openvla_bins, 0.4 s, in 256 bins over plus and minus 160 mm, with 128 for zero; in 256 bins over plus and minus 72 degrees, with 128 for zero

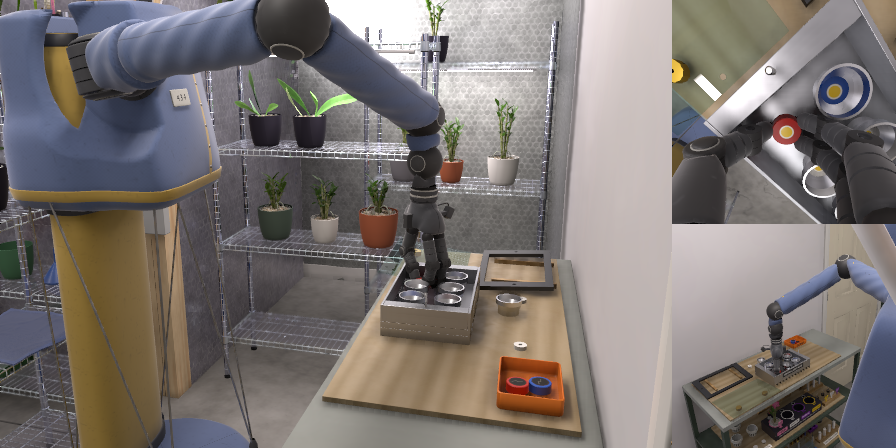R 193 120 1428, 1 97 25, 49 22 -84, 26, tips 0 -24 177, 15 25 178, -15 24 178. Base. Camera 551, -1 -97 -26

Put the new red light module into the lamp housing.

128 128 128 128 128 128 68 128 121 128 128 133 128 128 134 128 128 128 128
